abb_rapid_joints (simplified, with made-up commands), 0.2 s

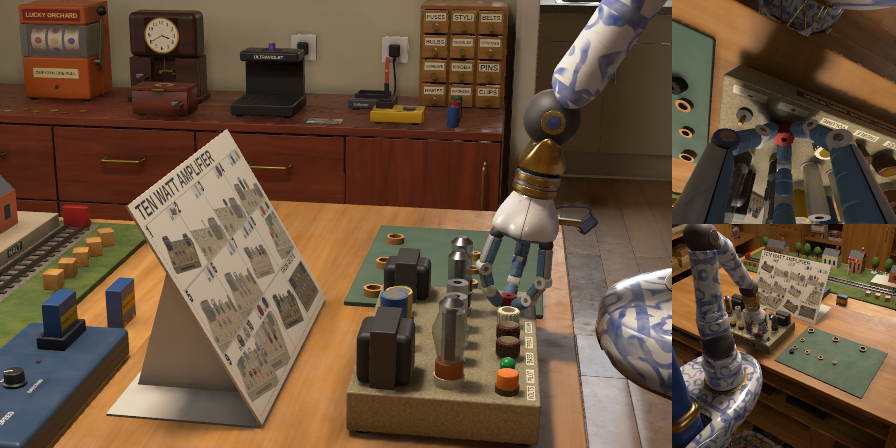R joints -59 6 -47 145 12 21 -81, 354 74 77, 17 4 -98, 11 99 6, 15, tips 0 -15 145, 14 8 146, -13 8 147. Torso joints 510. Base. Camera 340 1435 594, 17 -94 -30, -98 -18 0
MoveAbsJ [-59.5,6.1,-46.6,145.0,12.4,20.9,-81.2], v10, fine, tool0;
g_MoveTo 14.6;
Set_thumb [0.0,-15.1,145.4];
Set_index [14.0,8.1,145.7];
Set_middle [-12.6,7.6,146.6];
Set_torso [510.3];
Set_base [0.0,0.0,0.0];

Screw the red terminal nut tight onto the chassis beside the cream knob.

MoveAbsJ [-63.4,6.6,-50.5,144.9,14.3,21.4,-55.5], v80, fine, tool0;
g_MoveTo 0.0;
Set_thumb [0.0,-4.4,140.5];
Set_index [-0.1,0.3,137.7];
Set_middle [2.7,-2.6,136.4];
Set_base [-0.1,0.0,0.0];
